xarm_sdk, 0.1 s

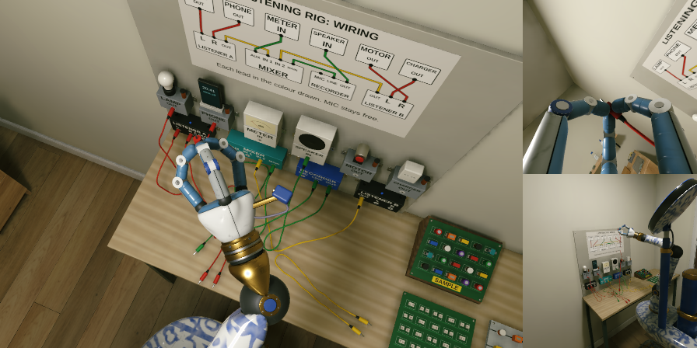R 428 92 710, 63 68 37, 26 27 -93, 7, tips 0 -9 132, 12 5 134, -12 6 134. Base. Camera 199 -92 1282, 35 13 -93, 38 -92 1
arm.set_servo_cartesian([427.7, 92.3, 710.0, -68.0, -0.1, -42.9])
arm.set_gripper_position(44)
arm.move_thumb(0.0, -8.8, 131.5)
arm.move_index(11.9, 5.0, 134.1)
arm.move_middle(-12.0, 5.7, 134.0)
base.move(0.0, 0.0, 0.0)

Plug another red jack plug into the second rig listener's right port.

arm.set_servo_cartesian([420.3, 61.7, 709.9, -68.0, -0.1, -47.4])
arm.set_gripper_position(0)
arm.move_thumb(0.0, -8.6, 131.5)
arm.move_index(8.8, 4.1, 132.1)
arm.move_middle(-8.5, 4.9, 132.0)
base.move(0.2, 0.0, 0.0)
